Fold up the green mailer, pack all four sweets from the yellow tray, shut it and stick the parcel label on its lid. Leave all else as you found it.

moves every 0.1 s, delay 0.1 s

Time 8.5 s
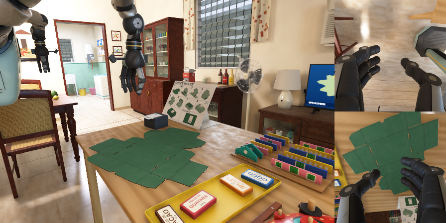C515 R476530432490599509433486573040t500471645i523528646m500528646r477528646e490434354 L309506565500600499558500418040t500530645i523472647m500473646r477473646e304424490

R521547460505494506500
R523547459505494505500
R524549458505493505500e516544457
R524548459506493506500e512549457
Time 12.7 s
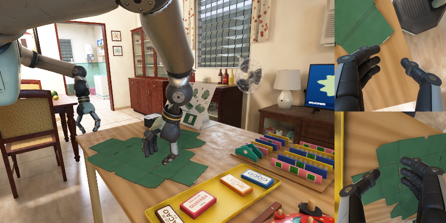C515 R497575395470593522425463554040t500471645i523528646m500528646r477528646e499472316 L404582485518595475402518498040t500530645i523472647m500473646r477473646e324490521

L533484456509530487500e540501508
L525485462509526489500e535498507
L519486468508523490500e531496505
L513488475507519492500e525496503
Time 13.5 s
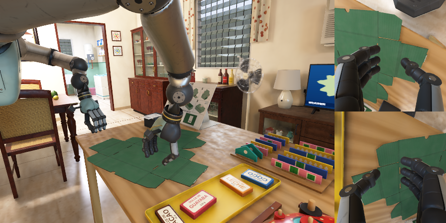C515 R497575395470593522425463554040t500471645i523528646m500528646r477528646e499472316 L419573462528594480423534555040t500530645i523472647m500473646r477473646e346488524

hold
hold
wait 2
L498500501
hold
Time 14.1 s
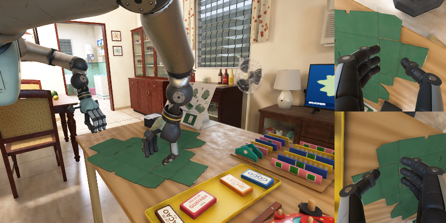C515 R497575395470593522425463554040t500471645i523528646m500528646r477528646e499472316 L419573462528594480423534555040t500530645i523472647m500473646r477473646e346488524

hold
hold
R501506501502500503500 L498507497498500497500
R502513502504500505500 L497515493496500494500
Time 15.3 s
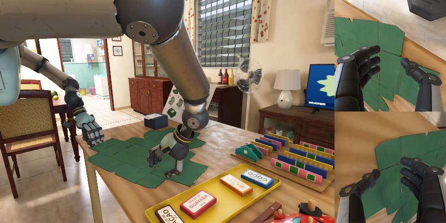C515 R500588398454583532432444548040t500471645i523528646m500528646r477528646e501482321 L417588455545583468432555548040t500530645i523472647m500473646r477473646e329498520

R499510501 L499511497
R498511501 L500512498
R497511501 L501511497
R497508501 L502508497
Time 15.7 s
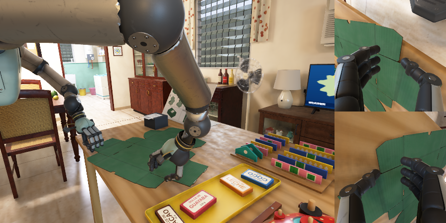C515 R499593399453582533433443548040t500471645i523528646m500528646r477528646e501485323 L418593454547582466433558547040t500530645i523472647m500473646r477473646e329500520

R497504501501500500500 L501504498
hold
Lt500501501
R500499499
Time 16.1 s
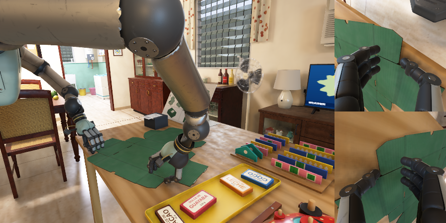C515 R499594399453582534433442547040t500471645i523528646m500528646r477528646e501486324 L418594454547582466433557547038t500528644i523472647m500473646r477473646e330501519

hold
R500501499 L500502499
R499503499 L500504499t500502501
Lt500503501
hold
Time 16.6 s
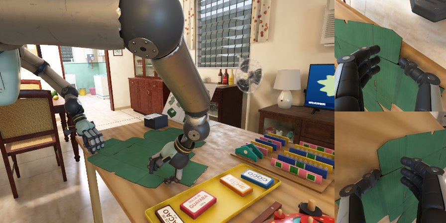C515 R499595399453582534433442547038t500472644i523528646m500528646r477528646e501486324 L418595454546582467433557547036t500526644i523472647m500473646r477473646e330501519

R499501500t500498501 Lt500506502
L500502499500501499500
Rt500497501 Lt500507502
Lt500508502
Rt500496501
R496501502 L503502497t500509502
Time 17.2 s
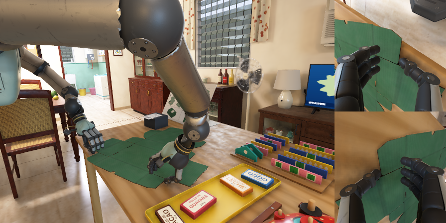C515 R499595399453582533433442547038t500472644i523528646m500528646r477528646e501486324 L418595454547582466434557548036t500527644i523472647m500473646r477473646e330501519

R493501504t500495501 L506502496e510502502
R492501504 L507501495t500509502
R492501504t500495502 L507501495t500509502
Lt500509502
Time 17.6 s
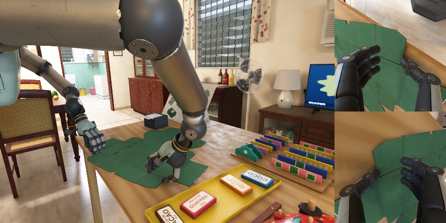C515 R497595401453582533433443548039t500471644i523528646m500528646r477528646e501487324 L420594453546582466434557548039t500529645i523472647m500473646r477473646e334502520

hold
L501503498
hold
R496503500
R493503500500502501500 L500503503499501499500t500506501
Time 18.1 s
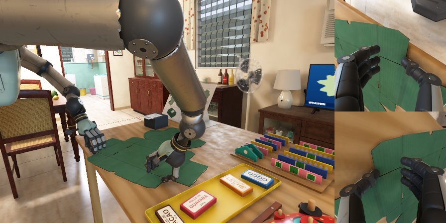C515 R496594401454582533433443548040t500470645i523528646m500528646r477528646e501487324 L421594452546582467434557548040t500531645i523472647m500473646r477473646e334502520

R488503501500504501500 L499503510499504499500
R479503501500507501500e498503490 L498503520500507500500
R472503502500509501500 L496502527500509500500
R468503503501511502500 L497502533500511499500
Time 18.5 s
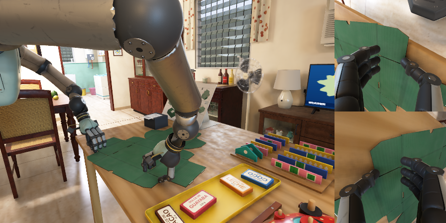C515 R490594402458583537438444554041t500470645i523528646m500528646r477528646e499487319 L420594459543582462438557554040t500530645i523472647m500473646r477473646e332499521

R467503505501512502500t500497501 L497502535500512499500t500506502
R468504506501512501500 L503502539501511498500
R471503507501511501500 L506502537501511498500t500507502
R477503505500508502500 L507501528501508498500
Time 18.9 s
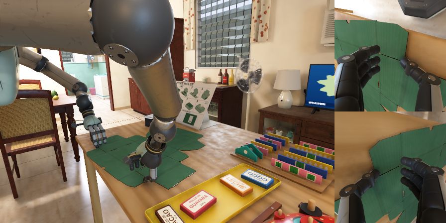C515 R478594404465582545448443564041t500470645i523528646m500528646r477528646e497490312 L418595472535582455448557563038t500529645i523472647m500473646r477473646e331495521

R483503503500505502500t500498500 L504501518501505499500
R489503502 L504501511501503498500t500508502
R494503501501501501500 Lt500509502
Rt500498501
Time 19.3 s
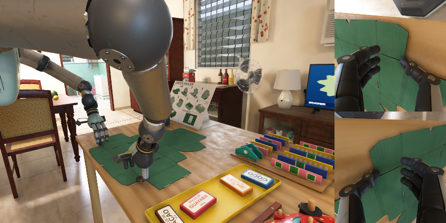C515 R475594405467582546451443566041t500470645i523528646m500528646r477528646e496491311 L418594476533582453451558565038t500529645i523472647m500473646r477473646e332495521

hold
R497499501 L503500504t500509501
R499481503498500500500t500499501 L496492503501499498500
R501464510495500497500e505481507 L489483501501498499500
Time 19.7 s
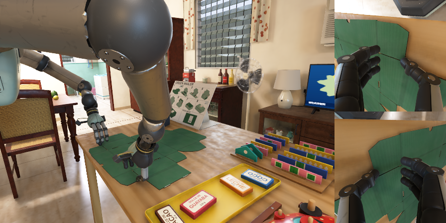C515 R475592406467583545451444567042t500468645i523528646m500528646r477528646e496489310 L417593476534582454451557565042t500533646i523472647m500473646r477473646e330494521

R502468530489498491500t500502500e514485541 L485480498500498499500
R499484550482497486500e519499582 L485485496500498499500t500497499
R498495558480498485500e512507603 L489493498t500494499
R498497558481498485500t500501499 L493499499500499500500t500493499
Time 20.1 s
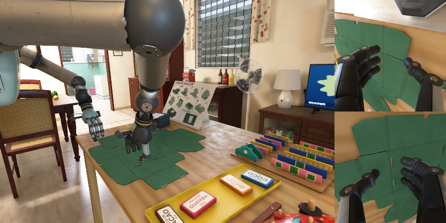C515 R476583423481595524442469575041t500469646i523528646m500528646r477528646e503487338 L412587476536582455449558564044t500535646i523472647m500473646r477473646e322490520

R498500552483498485500 L495503498
R497509545485498487500 L496508497
R497520531489499490500 L499511498
R498530516494499494500 L501513497
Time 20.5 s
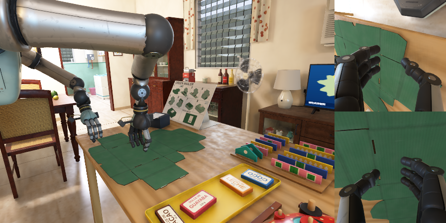C515 R476587442498600502437497578040t500470645i523528646m500528646r477528646e495487376 L411591476536582455449558564040t500530645i523472647m500473646r477473646e322491520

R500533504 L502512496
R501528499 L503509495
R500519499 L502506495
R500508499
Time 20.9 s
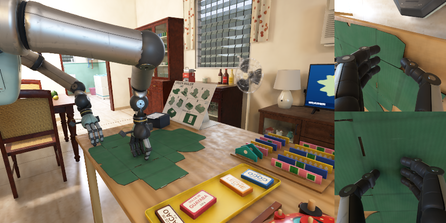C515 R476598444500600500437500577040t500470644i523528646m500528646r477528646e492493381 L412595474536582455449558564038t500529645i523472647m500473646r477473646e324493520

R500508498r500501501
Rt500503499i500499500m500499500r500500501
Rt500507499i500497500m500498500r500498500 Lt500503501
Rt500510498i500496500m500496500r500497500 L502500498t500504501
Rr500497500 L505501495
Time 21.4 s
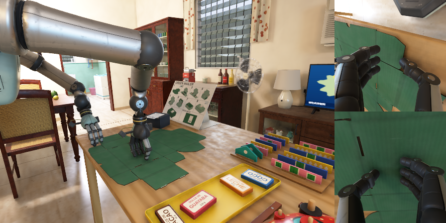C515 R475598444500600501437499577039t500470644i523527646m500527646r477527646e492493381 L411595474536582455449558564037t500527644i523472647m500473646r477473646e325493520

L507501492t500505501
Rt500503500i500499500m500499500 L508501490
Rt500498501i500501501m500502501r500502501 L508502490
Rt500496501i500503501 L506502492t500504502
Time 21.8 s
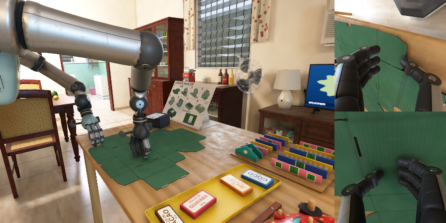C515 R476598445500600501437499577026t500478643i523523645m500522645r477523645e492493380 L413594472536582456448557564039t500530644i523472647m500473646r477473646e327494520

Rt500495502i500504502m500504502r500504502 Lt500503502
Rt500495502
Rt500495502
Rt500494502i500505502m500505502
Rm500505501r500505501 L503503496t500502502
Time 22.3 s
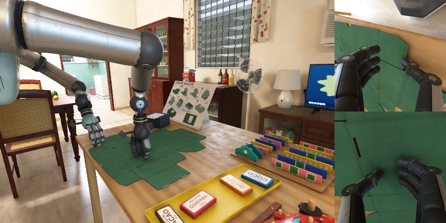C515 R476598444500600501437499577028t500477643i523523645m500523645r477523645e492493380 L414594472535583456448556564040t500531645i523472647m500473646r477473646e327494521

L503502496
Ri500505501 L503499496
L503495496t500501502
L503492496t500500501
Rt500494502 L503488495t500497500
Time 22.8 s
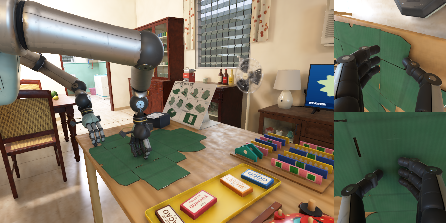C515 R476598444500600501437499577029t500477643i523523645m500524645r477524645e492493380 L414592471536582456448557564045t500535647i523472647m500473646r477473646e327494520

L504484495t500495499
L505483493t500493499
L507484492t500492498e503495502
Re498501503 L507486491e505495503
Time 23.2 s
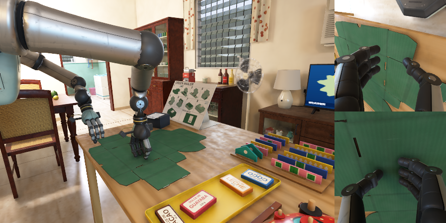C515 R476598444500600501437500577029t500477643i523524645m500524645r477524645e492493380 L416586469536582455449557564041t500531646i523472647m500473646r477473646e327492521

L507487492t500498499
L503488496501499501500
L497489503505500504500
L491495510508500506500
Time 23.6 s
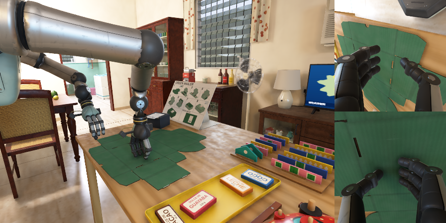C515 R476598444500600501437500577029t500477643i523524645m500524645r477524645e492492381 L416581468534584458447554565039t500529645i523472647m500473646r477473646e328490521

L488507514507500506500
L487519516506500505500
L489526512505500505500
L494528506505500504500
